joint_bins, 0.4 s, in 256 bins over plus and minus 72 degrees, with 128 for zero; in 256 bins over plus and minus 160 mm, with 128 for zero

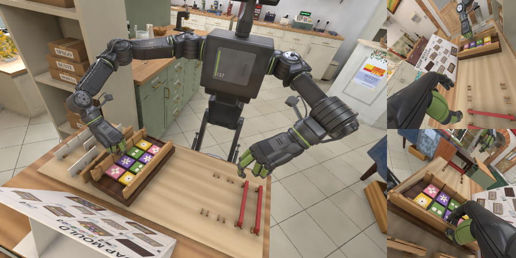R joints 85 54 -104 63 136 -67 -85, 518 -334 86, -4 3 -100, 17 98 2, 7, tips 15 36 124, 24 57 125, 6 58 125, -10 43 56, -22 41 51. L joints 72 36 -48 83 85 -84 -23, 557 155 250, 0 0 -100, -47 88 0, 60, tips 15 -9 125, 24 -84 125, 6 -84 126, -10 -40 66, -21 -39 59. Torso joints 457. Base. Camera 926 52 647, -75 -18 -64, -31 95 10

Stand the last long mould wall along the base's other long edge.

128 128 128 128 128 128 128 38 126 112 132 129 139 131 128 136 130 128 128 128 128 128 128 128 128 128 128 128 128 128 162 128 128 128 128 128 128 128 128 128 128 128 128 128 128 128 128 128 128 128
